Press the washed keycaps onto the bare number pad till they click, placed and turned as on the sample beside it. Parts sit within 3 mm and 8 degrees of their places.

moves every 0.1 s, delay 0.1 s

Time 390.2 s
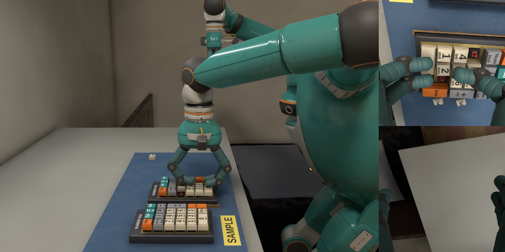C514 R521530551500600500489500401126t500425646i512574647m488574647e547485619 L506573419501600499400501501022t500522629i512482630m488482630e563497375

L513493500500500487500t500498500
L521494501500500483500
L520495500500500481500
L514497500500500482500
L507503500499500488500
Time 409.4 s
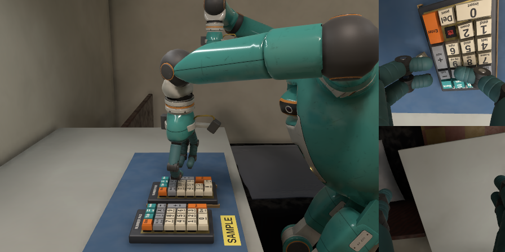C514 R521530551500600500489500401126t500425646i512574647m488574647e547485619 L496568429501599512463512408023t500522631i512482631m488482631e557502376

L500505518492546502500
L501509516498545501500
L501513515500543500500
L500512512500534500500
L500511509500524500500
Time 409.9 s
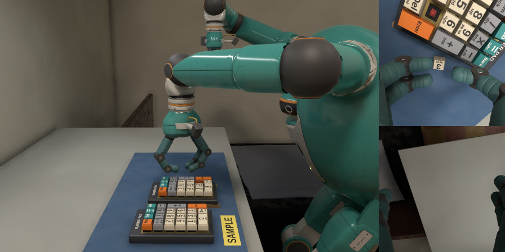C514 R521530551500600500489500401126t500425646i512574647m488574647e547484619 L496573437500600500406500465021t500520630i512482631m488482631e546509381

L500506505500513500500
hold
L500500500
hold
L500501499
L500507499
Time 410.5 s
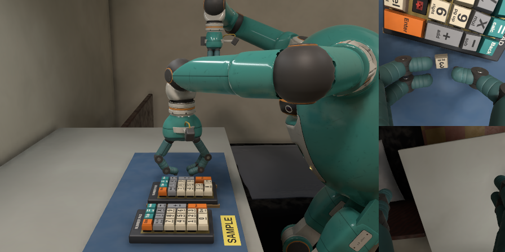C514 R521530551500600500489500401126t500425646i512574647m488574647e547484619 L496575439500600499402499481021t500520630i512482631m488482631e544512382

L501512499
L501511499
L500507500t500497500i500505500m500505500
L500503500t500496500
L500501500t500496500i500505500m500505500
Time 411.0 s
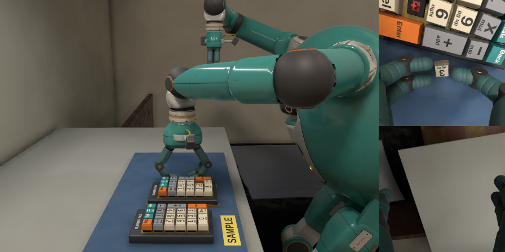C514 R521530551500600500489500401126t500425646i512574647m488574647e547484619 L496579439500600499402499481017t500518630i512484631m488484631e544513382

Lt500496500i500505500m500505500
Lt500497500i500505500m500505500
Lt500501499i500501499m500501499
Lt500499498i500502498m500502498
Lt500497497m500503497
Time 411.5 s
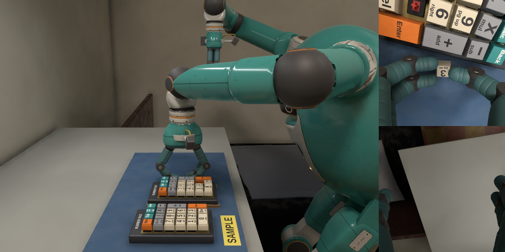C514 R521530551500600500489500401126t500425646i512574647m488574647e547484619 L496579439500600499402499481012t500517630i512488631m488488631e544513382

L500500500
L500495500t500496499i500503499
L500488500500499500500
L502482497500491500500
L505479493500481500500t500496498
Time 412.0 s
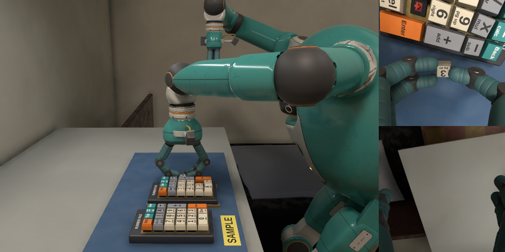C514 R521530551500600500489500401126t500425646i512574647m488574647e547484619 L496576438499600500402499478011t500516630i512488631m488488631e544512382

L507477488500470500500
L509477485500461500500
L511485483500455500500
L511496482500454500500
L511502482500454500500
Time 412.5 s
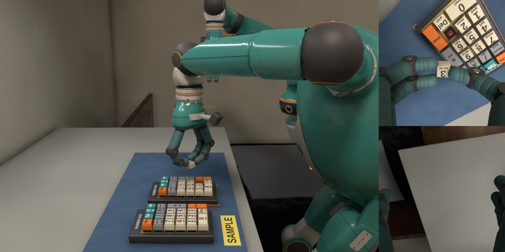C514 R521530551500600500489500401126t500425646i512574647m488574647e547484619 L501566431499600500438499422011t500516630i512488631m488488631e552504378

L510504485500457500500
L508506488500466500500
L506508491500476500500
L503505495500487500500
L500501498500496500500
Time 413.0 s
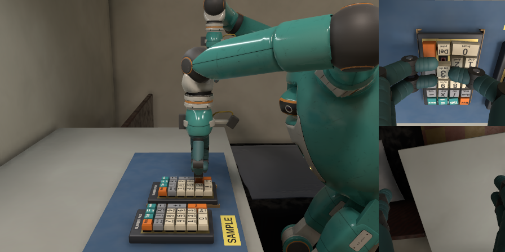C514 R521530551500600500489500401126t500425646i512574647m488574647e547484619 L505569424500600500496500400011t500516630i512488631m488488631e560498375

hold
L500500500
L500501500
L500504501500500500500t500497498m500503499
L500508501500499500500
L500508501
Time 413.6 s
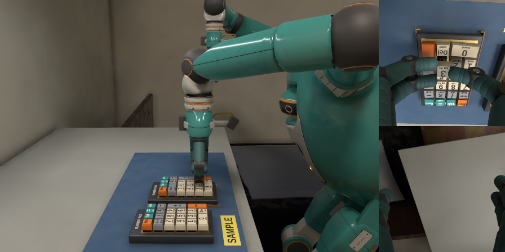C514 R521530551500600500489500401126t500425646i512574647m488574647e547484619 L505569424500600500498500400011t500516630i512488631m488488631e560499375

L500506500i500502499
L500505500t500498499
L500504500m500502499
Lt500499500i500501500m500501500
L500501500t500501500i500499500m500499500
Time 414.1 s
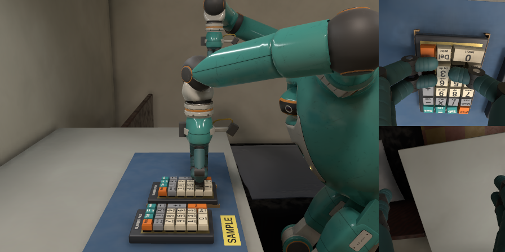C514 R521530551500600500489500401126t500425646i512574647m488574647e547484619 L505573424500600500498500400011t500516630i512488631m488488631e560500375

Lt500502500i500497500m500497500
Lt500504500i500496500m500496500
Lt500505500i500495500m500495500
hold
Lt500503500i500496501m500496501
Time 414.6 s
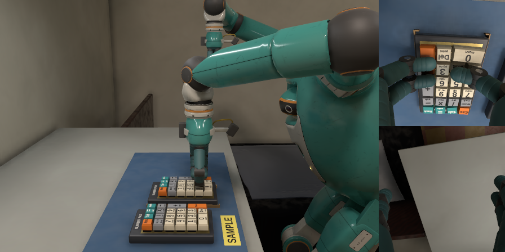C514 R521530551500600500489500401126t500425646i512574647m488574647e547484619 L505573424500600500498500400018t500520630i512485631m488485631e560500375

Li500497501
Li500497501
L500500501t500499500
L500498502504500500500t500498500m500498501
L500495505508500500500
L500494513513500500500m500499500
